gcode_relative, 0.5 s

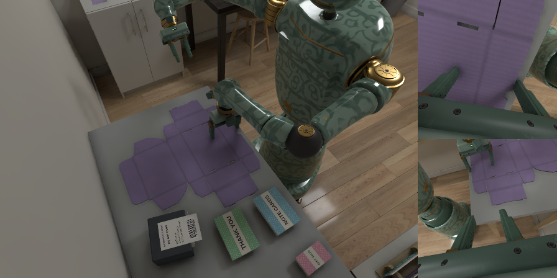R 491 -307 157, -2 74 -67, 100 2 -1, 44. L 476 8 14, 2 0 -100, -100 -1 -2, 100. Base. Camera 781 512 799, -24 -52 -82, -89 46 -3

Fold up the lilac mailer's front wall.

T1 G91 G1 X-0.3 Y0.0 Z0.1
T2 G91 G1 X0.0 Y0.8 Z-9.0 A0.2 B1.1 C-0.1 S88.4
